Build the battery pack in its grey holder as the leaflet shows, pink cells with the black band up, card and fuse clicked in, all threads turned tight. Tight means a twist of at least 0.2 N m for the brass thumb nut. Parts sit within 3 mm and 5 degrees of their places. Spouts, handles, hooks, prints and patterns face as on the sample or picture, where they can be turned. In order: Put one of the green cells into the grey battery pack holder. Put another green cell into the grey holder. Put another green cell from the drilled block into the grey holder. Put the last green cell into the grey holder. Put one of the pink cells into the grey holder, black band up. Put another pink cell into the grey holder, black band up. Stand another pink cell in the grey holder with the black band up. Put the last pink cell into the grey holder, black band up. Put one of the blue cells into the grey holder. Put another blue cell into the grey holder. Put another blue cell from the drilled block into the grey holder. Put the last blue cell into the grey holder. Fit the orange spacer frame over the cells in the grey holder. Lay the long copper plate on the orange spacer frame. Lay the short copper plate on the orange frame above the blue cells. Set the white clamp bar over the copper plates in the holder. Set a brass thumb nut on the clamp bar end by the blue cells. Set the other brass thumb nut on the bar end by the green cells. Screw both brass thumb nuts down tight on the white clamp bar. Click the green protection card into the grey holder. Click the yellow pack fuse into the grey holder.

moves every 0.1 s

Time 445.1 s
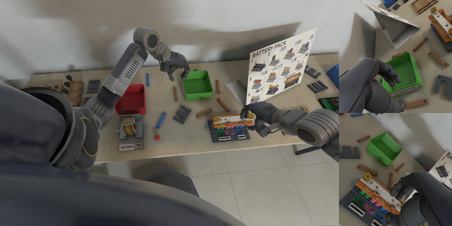C562 R575631310500600500479500598032t515523624i524570625m506570625r490540566l478540559e628567221 L508629365500600500405500468033t516477624i524430625m506430625r490459566l479461559e438612308 E522562

B501526480
B501516487
B500507494
hold
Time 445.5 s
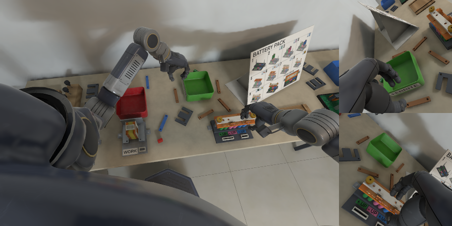C562 R576631310500600500479500598032t515523624i524570625m506570625r490540566l478540559e626567220 L509629365500600500405500468033t516477624i524430625m506430625r490459566l479461559e437612309 E522562

hold
hold
hold
hold
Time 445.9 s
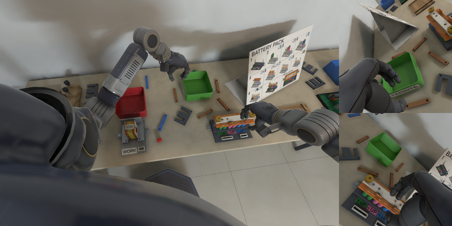C562 R575631311500600500479500598032t515523624i524570625m506570625r490540566l478540559e625567221 L508629365500600500405500468033t516477624i524430625m506430625r490459566l479461559e436612310 E522562

hold
hold
hold
R507496506500498500500 L492498500500496500500t499496500i500504500m500503500
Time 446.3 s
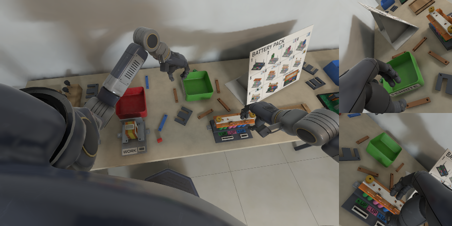C562 R575631311500600500478500598032t515523624i524570625m506570625r490540566l478540559e625567221 L508629365500600500405500467033t516477624i524430625m506430625r490459566l479461559e436612310 E522562

R516492515500496500500 L483497501500492500500t499495500i500505500m500505500
R525488524500494500500 L473496502500488500500t499495500i500505500
R533486530500492500500 L466496503500484500500t500495500i500504500m500505500
R539485534501491501500 L463495504500482500500t501493498i499504499m500503499r500500499
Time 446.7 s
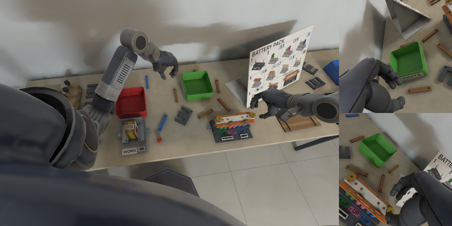C562 R588626322500600500469500595032t515523624i524570625m506570625r490540566l478540559e626560226 L496627367500600500414500449021t515471624i524436625m506435625r490459566l479461559e433615304 E522562

R542488533501489502500 L462494504500481500500t500498500i500501500m500502500
R544494530501487502500 L462494503500481500500t501492498i499505499m500503499l500500499
R546500527501486503500 L462494504500482500500t499502501i500499501m500500501l500501500
R545509519501485504500 L463495504500483501500t500494498i500504499m500503499r500500499l500500499
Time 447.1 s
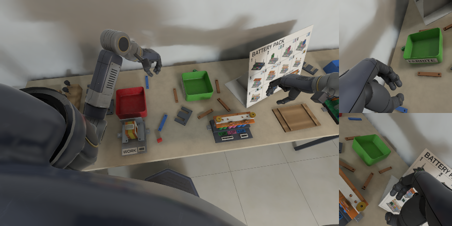C562 R608624336495600500451497587032t515523624i524570625m506570625r490540566l478540559e624568235 L479625369500600500432500426014t515467624i523438625m506437625r490460566l479461559e430618297 E522562

R542517511501484505500e490518532 L466495503500483501500t499504501i500498501m500499501r500500501l500500501e493501492
R536524502501485505500e489515532 L467495503500484500500i500498500
R530529494501486505500e487514532 L466495503500484500500r500500501
R522530490500489505500 L465495503500483500500
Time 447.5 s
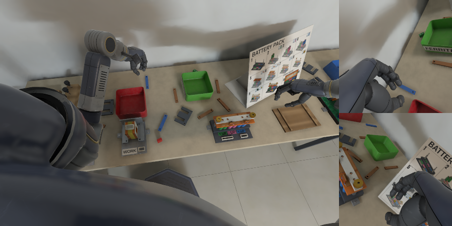C562 R622636336485599499433491574032t515523624i524570625m506570625r490540566l478540559e620575248 L464623371500600500453500412017t515469624i523437625m506437625r490460566l479461560e428619293 E522562

R514523489500492504500 L464495503500483500500
R507514491500495502500 L463495503500482500500
R503505496 L462495502500481501500
L463496501500481501500
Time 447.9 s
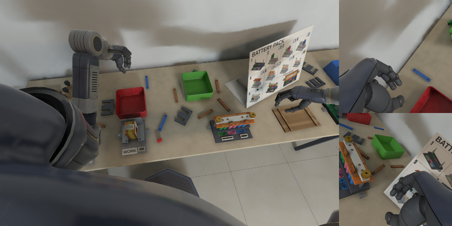C562 R625641333482598498429488570032t515523624i524570625m506570625r490540566l478540559e616578255 L450621372500600500476500403018t515469624i523436625m506437625r490460566l479461560e427620291 E522562

L464496501500482500500
L464496500500482500500
L465497498500481500500e494499498
L466498497500481500500
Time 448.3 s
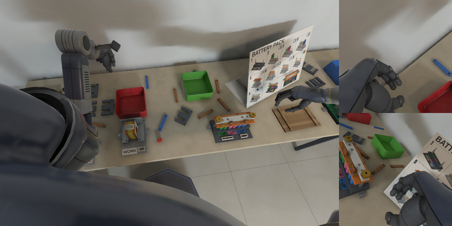C562 R625641333482598498429489570032t515523624i524570625m506570625r490540566l478540559e616578255 L432620373501600500508500400018t515469624i523436625m506437625r490460566l479461560e425620289 E522562

L467499496500482501500
L467499495500482501500
L468499494500481500500
L469500493500481500500
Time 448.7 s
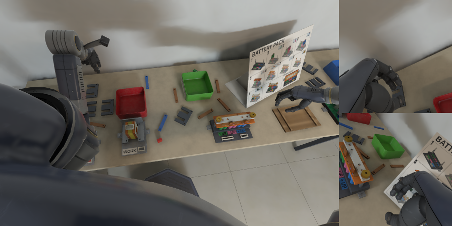C562 R625641333483598498429489570032t515523624i524570625m506570625r490540566l478540559e616578255 L420619371500600500533500406018t515469624i523436625m506437625r490460566l479461560e424620288 E522562

L469501492500482500500
R499500498 L470501491500482500500
L470502490500481500500
L471503489500481501500
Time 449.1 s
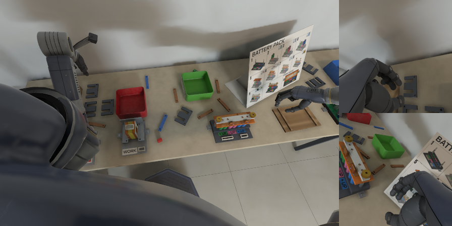C562 R625641333483598498429489570032t515523624i524570625m506570625r490540566l478540559e616578255 L405620367501600500561500421018t515469624i523436625m506437625r490460566l479461560e424620287 E522562

L472503487500481501500
L472503486500481500500e496499498
L473504486500482500500
L474504485500482500500
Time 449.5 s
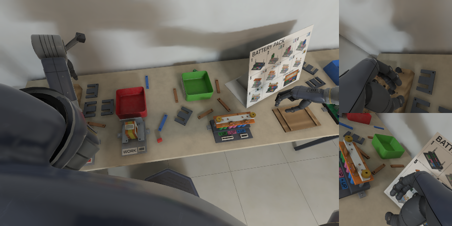C562 R625641333482598498429489570032t515523624i524570625m506570625r490540566l478540559e616578255 L394622362500600500579500439018t515469624i523436625m506437625r490460566l479461560e423620286 E522562

L474505484500481500500
R500499499 L475506483500481500500
L476506481499482500500
L476506480499482501500
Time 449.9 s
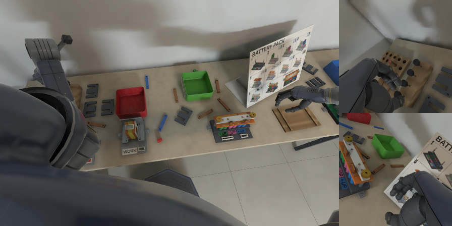C562 R625641333483598498429489570032t515523624i524570625m506570625r490540566l478540559e616578255 L381625354500600500594500467018t515469624i523436625m506437625r490460566l479461560e424620285 E522562

L476507479500481501500
L477508479500481500500
L478508478500481500500e497499497
L478507478500481500500
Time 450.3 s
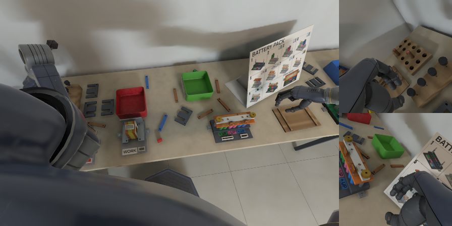C562 R625641333483598498429489570032t515523624i524570625m506570625r490540566l478540559e616578255 L373628346500600500600500492018t515469624i523436625m506437625r490460566l479461560e423621284 E522562

L478508478500482500500
L478508478500482500500
L477508478500481500500
L477508478500481500500
